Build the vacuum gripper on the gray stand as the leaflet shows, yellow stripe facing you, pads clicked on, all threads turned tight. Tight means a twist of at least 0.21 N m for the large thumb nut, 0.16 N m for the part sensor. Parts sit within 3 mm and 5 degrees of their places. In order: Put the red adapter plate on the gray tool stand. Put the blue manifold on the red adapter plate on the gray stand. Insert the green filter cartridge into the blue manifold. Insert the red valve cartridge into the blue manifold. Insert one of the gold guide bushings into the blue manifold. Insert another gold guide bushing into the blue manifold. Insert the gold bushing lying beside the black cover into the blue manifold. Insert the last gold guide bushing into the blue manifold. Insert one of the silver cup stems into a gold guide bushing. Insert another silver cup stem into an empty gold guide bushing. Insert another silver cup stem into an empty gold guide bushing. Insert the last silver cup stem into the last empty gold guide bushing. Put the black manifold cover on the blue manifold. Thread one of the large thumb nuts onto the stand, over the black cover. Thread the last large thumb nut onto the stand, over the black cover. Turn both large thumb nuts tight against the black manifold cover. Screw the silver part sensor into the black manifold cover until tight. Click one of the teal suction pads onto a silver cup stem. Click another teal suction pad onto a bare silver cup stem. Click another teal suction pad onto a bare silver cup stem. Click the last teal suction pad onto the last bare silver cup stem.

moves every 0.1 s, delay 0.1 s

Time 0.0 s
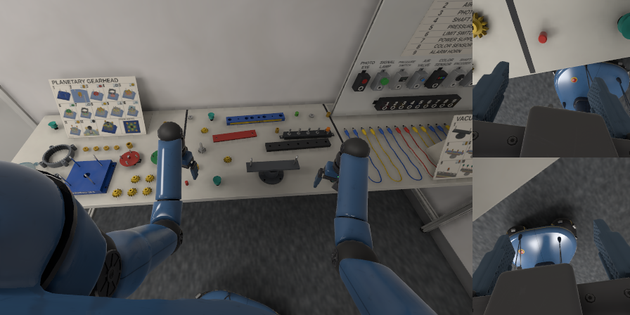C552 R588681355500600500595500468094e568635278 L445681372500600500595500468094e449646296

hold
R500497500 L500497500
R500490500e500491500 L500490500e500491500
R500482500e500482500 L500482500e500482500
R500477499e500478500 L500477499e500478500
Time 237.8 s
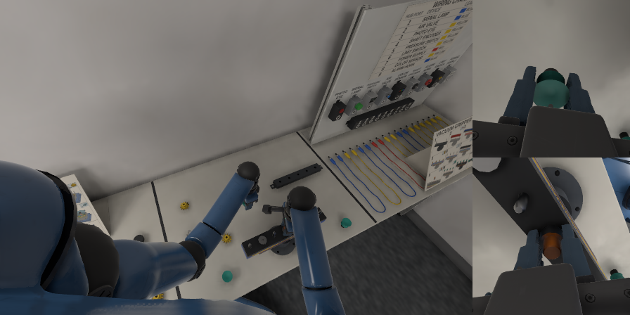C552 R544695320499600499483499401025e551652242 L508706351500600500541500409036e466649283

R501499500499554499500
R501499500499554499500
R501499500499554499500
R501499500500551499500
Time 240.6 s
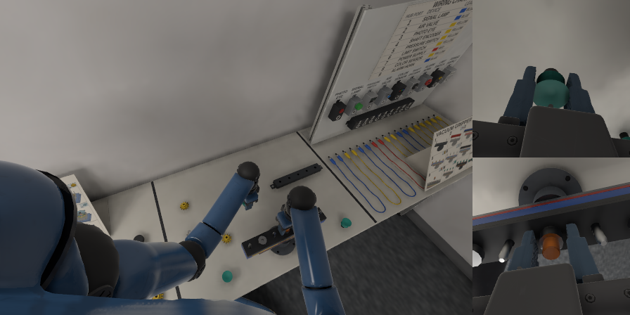C552 R544695320500600499584501555035e551652242 L508706351500600500541500409036e466649283

R500499500500450501500
R500499499500450501500
R500500500500450500500
R500500500500450500500
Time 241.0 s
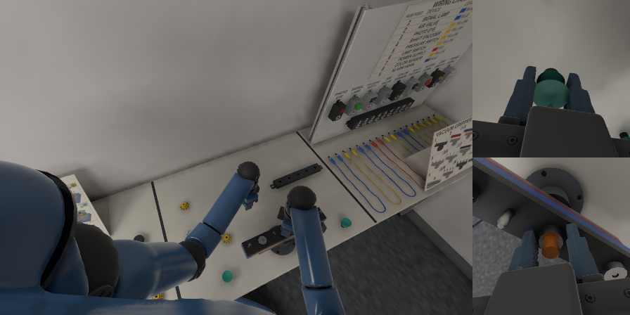C552 R544695320500600499521501598035e551652243 L508706351500600500541500409036e466649283

R500500500500450501478
R500500500500450501500
R500500499500453501500
R500499499500471500500
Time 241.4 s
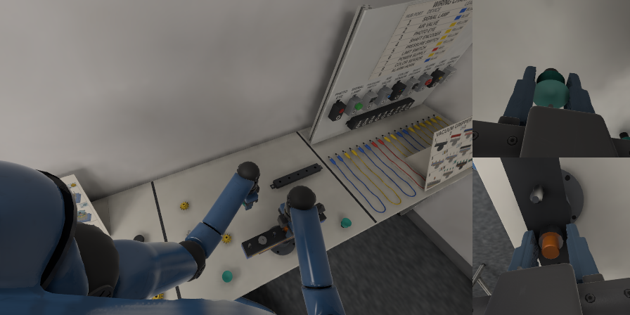C552 R544695320500600498448501586027e551652242 L508706351500600500541500409036e466649283

R500499500
R500499500500499500500
hold
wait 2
R500499500500522500500
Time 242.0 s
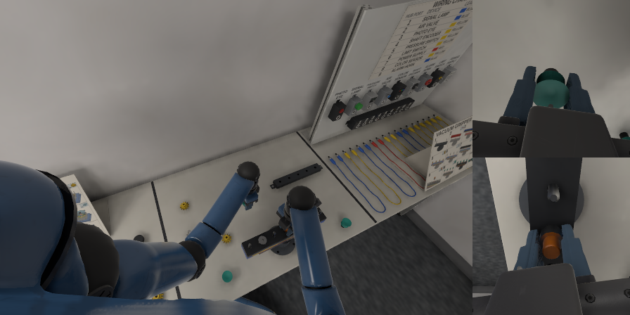C552 R544695320500600498441501581025e551652242 L508706351500600500541500409036e466649283

R500499500500543499500
R500499500500550499500
R500499500500550499500
R500499500500550499500
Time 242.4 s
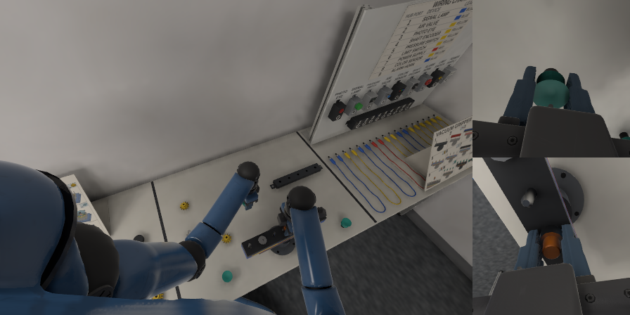C552 R544695320500600499499501600025e551652242 L508706351500600500541500409036e466649283

R500499500500550499500
R500499501500550499500
R500499501500550499500
R500499501500550499500
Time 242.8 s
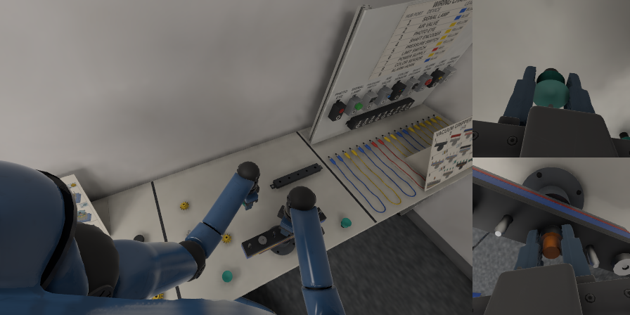C552 R544695320500600499569501572025e551652242 L508706351500600500541500409036e466649283

R500499501500551499500
R500499501500551499500
R500499501500550499500
R500499501500550499500
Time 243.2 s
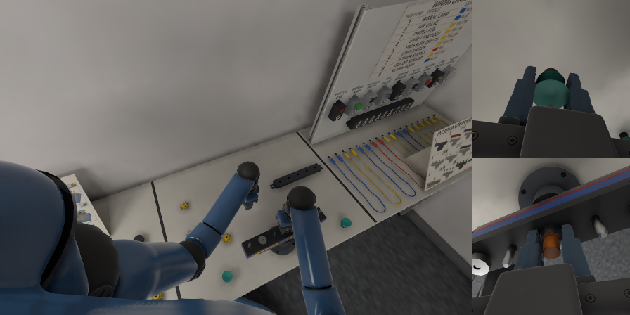C552 R544695320500600498600501502025e551652242 L508706351500600500541500409036e466649283

R500499501500550499500
R501499501500551498500
R501499501500551498500
R500499500500552499500
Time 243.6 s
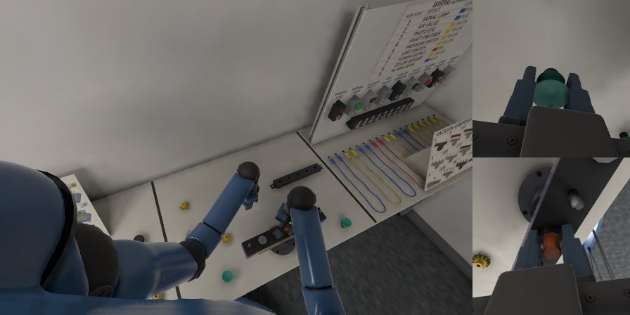C552 R544695320500600499574499432026e551652242 L508706351500600500541500409036e466649283

R500499500500549499500
R500500500500495500500
hold
hold
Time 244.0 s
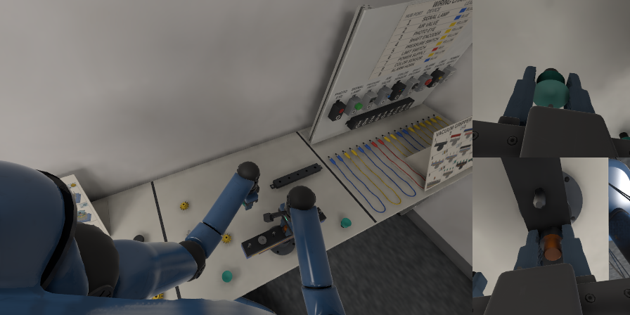C552 R544695320500600499553499415025e551652243 L508706351500600500541500409036e466649283

R499500499
hold
R499500499500500500500
R499500499500508500500
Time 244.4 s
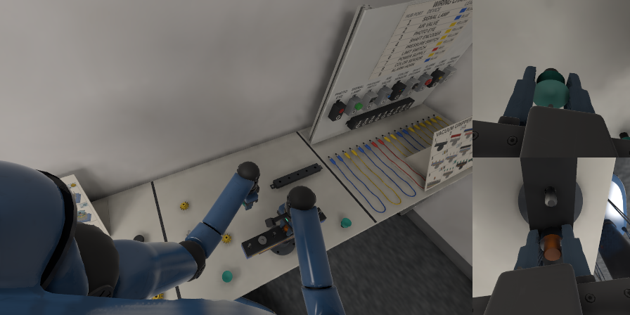C552 R544695320500600499554499416025e551652242 L508706351500600500541500409036e465649283

R499500499500518500500
R499500499500524500500
R499500500500525500500
R500500500499525500500
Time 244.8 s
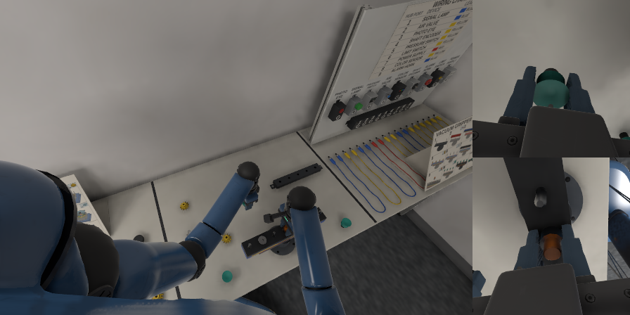C552 R544695320500600499530499405025e551652242 L508706351500600500541500409036e466649283

R500500500500526499500
R500500500500526499500
R500500500500525500500
R500500500500525500500
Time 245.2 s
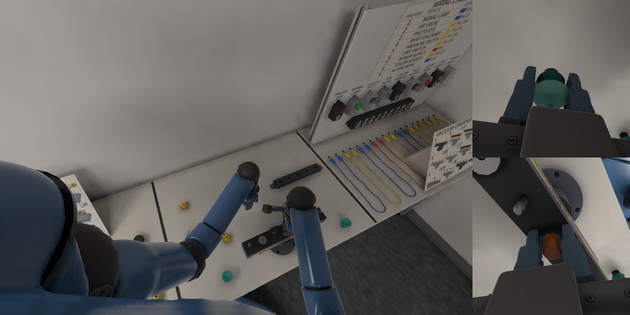C552 R544695320500600499493499400026e551652242 L508706351500600500541500409036e466649283

R500500500500524500500
R500499500500516500500
R500499500500507500500
hold
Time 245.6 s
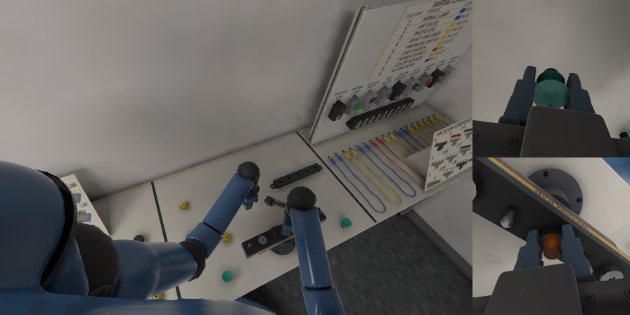C552 R544695320500600499466499406026e551652242 L508706351500600500541500409036e466649283

hold
R500499500500500500514
hold
hold
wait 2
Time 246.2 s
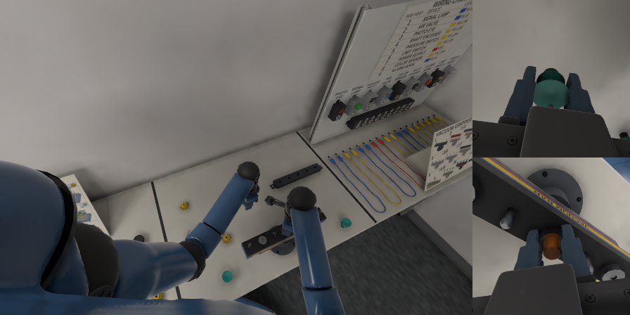C552 R544695320500600499465499406036e551652242 L508706351500600500541500409036e466649283

R500500500
R500497500
R500487500
R502478501502497500500
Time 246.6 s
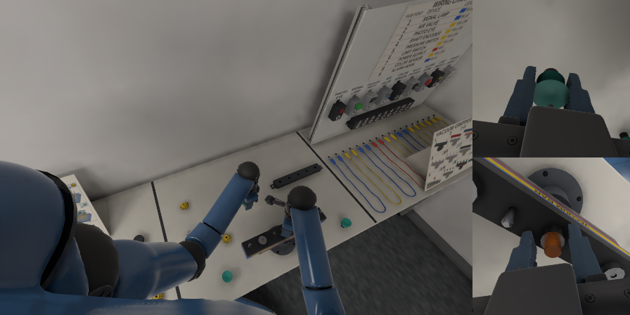C552 R544692320500600499465499406039e551652243 L508706351500600500541500409036e466649283

R506473503507488500500
R515472505511479499518
R528473508510470496500
R540478511507464494500
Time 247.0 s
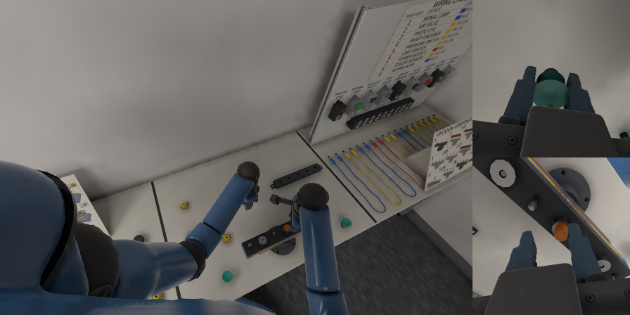C552 R552680322500599512496512401039e553652241 L508706351500600500541500409036e466649283

R546488512504462493500
R548497511500462492500
R549505510496462492500
R548509509493462494500
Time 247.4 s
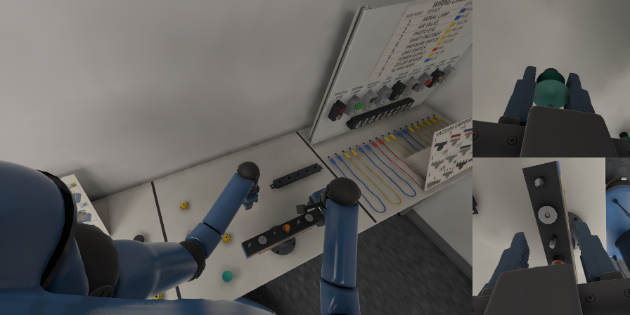C552 R573678327502599514553511416057e557651246 L508706351500600500541500409036e466649283

R546513508490462497500
R544517507489462499500
R543520507492462500500
R542524508496462500500
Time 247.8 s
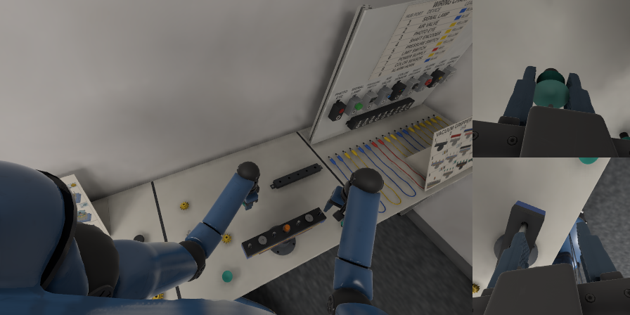C552 R593685330500600501591501459057e565647258 L508706351500600500541500409036e466649283

R540528508499462499500
R536531507500462499500
R531534506500462499500
R524533506501467500500
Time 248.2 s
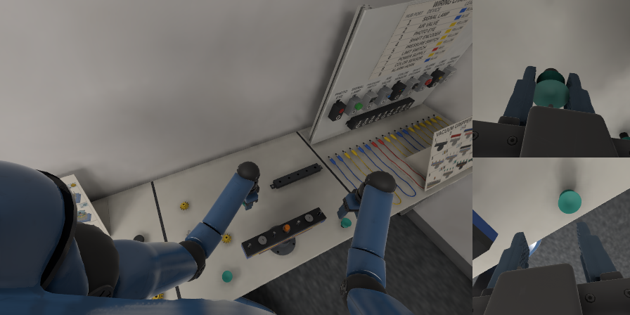C552 R609699334500600499599500516057e573643263 L508706351500600500541500409036e466649283

R515527504501475500500
R507518502500484499500
R502509500500493499500
hold
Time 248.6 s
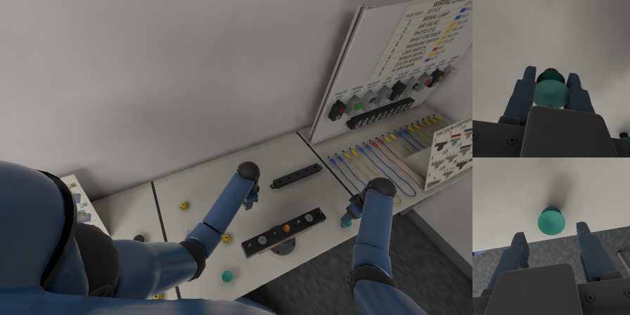C552 R614708335500600499591501541057e575641265 L508706351500600500541500409036e466649283

hold
hold
R500510500
R500521501501500500500
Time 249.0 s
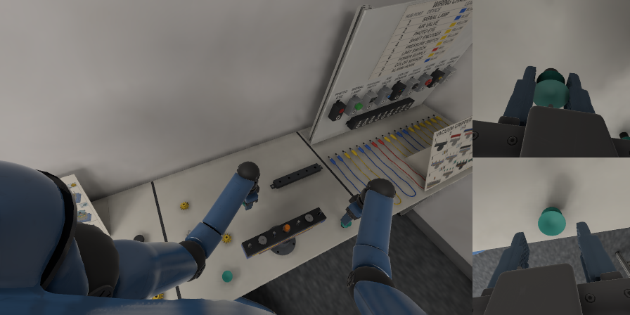C552 R614710335500600499591500541057e575641266 L508706351500600500541500409036e466649283

R500524501
R500522500
R500519499
R500516500500500500468
